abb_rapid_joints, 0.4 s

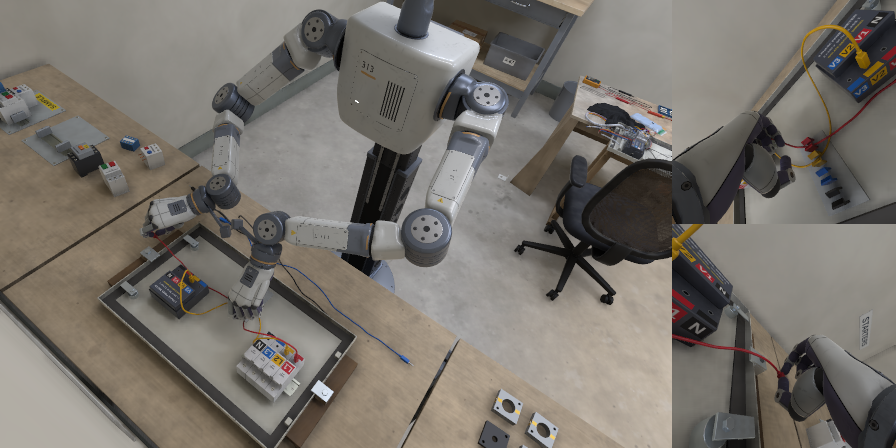R joints 30 37 -54 93 -25 -74 69, 627 -310 65, 36 -48 -80, 85 -20 49, 0, tips 17 36 107, 19 55 109, 7 45 63, -10 43 56, -22 42 51. L joints 70 14 -95 79 32 -76 74, 623 33 66, 0 21 -98, -100 -1 0, 6, tips 17 -32 107, 18 -62 108, 7 -44 74, -10 -40 65, -21 -39 59. Torso joints 806. Base. Camera 938 361 942, -58 -29 -76, -58 80 14
T_ROB_R: MoveAbsJ [29.9,36.7,-53.9,93.0,-25.1,-74.2,68.9], vmax, fine, tool0;
T_ROB_R: g_MoveTo 0.0;
T_ROB_R: Set_thumb [16.9,36.2,106.7];
T_ROB_R: Set_index [19.1,55.2,108.9];
T_ROB_R: Set_middle [6.5,45.3,62.5];
T_ROB_R: Set_ring [-10.0,43.4,55.6];
T_ROB_R: Set_little [-21.9,42.0,50.6];
T_ROB_L: MoveAbsJ [69.6,13.7,-94.9,78.7,32.0,-76.0,74.0], vmax, fine, tool0;
T_ROB_L: g_MoveTo 6.1;
T_ROB_L: Set_thumb [17.2,-32.0,106.7];
T_ROB_L: Set_index [18.1,-62.2,107.6];
T_ROB_L: Set_middle [6.7,-44.0,73.9];
T_ROB_L: Set_ring [-9.6,-40.4,65.4];
T_ROB_L: Set_little [-21.3,-38.8,59.2];
Set_torso [806.1];
Set_base [0.0,0.0,0.0];

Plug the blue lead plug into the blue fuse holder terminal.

T_ROB_R: MoveAbsJ [26.0,35.7,-46.0,103.5,-20.5,-79.2,82.3], vmax, fine, tool0;
T_ROB_R: Set_thumb [20.8,59.3,90.7];
T_ROB_R: Set_index [23.9,32.0,88.7];
T_ROB_R: Set_middle [6.6,44.5,63.1];
T_ROB_R: Set_ring [-10.4,42.8,55.8];
T_ROB_R: Set_little [-21.5,42.0,50.5];
T_ROB_L: MoveAbsJ [72.5,25.1,-96.3,101.6,32.0,-89.4,77.3], vmax, fine, tool0;
T_ROB_L: g_MoveTo 5.9;
T_ROB_L: Set_thumb [17.4,-31.6,106.7];
T_ROB_L: Set_index [17.4,-62.7,107.5];
T_ROB_L: Set_middle [6.6,-44.1,74.0];
T_ROB_L: Set_ring [-9.7,-40.1,65.4];
T_ROB_L: Set_little [-21.0,-38.8,59.2];
Set_base [0.0,0.2,0.0];
